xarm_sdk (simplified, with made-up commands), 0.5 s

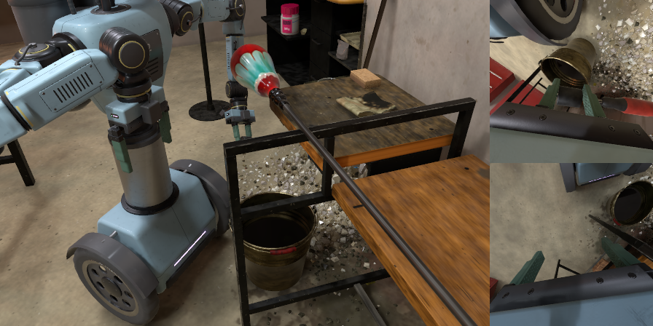R 330 -268 800, 0 0 -100, 0 100 0, 110. L 151 383 416, 40 -50 -77, 42 85 -33, 43. Camera 872 -758 1230, -44 70 -56, 86 50 -6
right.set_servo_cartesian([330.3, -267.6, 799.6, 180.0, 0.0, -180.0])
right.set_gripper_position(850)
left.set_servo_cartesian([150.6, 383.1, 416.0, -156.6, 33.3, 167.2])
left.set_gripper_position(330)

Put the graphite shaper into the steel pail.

right.set_servo_cartesian([330.3, -267.7, 799.5, 180.0, 0.0, -180.0])
left.set_servo_cartesian([214.5, 249.0, 430.6, -126.7, 35.7, 199.9])
left.set_gripper_position(259)
